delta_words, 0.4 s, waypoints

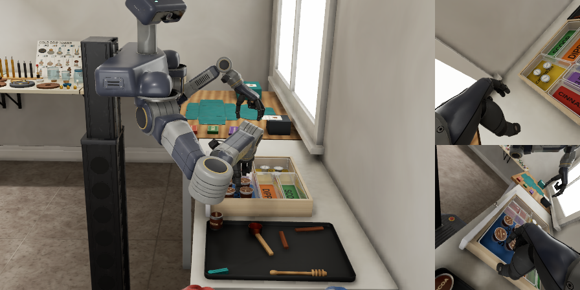R 75 641 1460, 0 100 0, -12 0 99, 32, tips 15 14 124, 15 80 125, 6 44 74, -10 41 66, -21 39 60. L 143 549 1949, 0 100 0, -97 0 24, 70, tips 15 -4 124, 24 -89 126, 6 -89 125, -10 -40 66, -21 -39 60. Base. Camera 1531, 1 33 94, 100 -2 0

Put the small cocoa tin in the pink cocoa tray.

R left 61 down 11 near 100 ccw 24 close 1t500500500i500500500m500500500r500500500l500500500 L right 0 open 1t500500500i500500500m500500500r500500500l500500500 B500500500
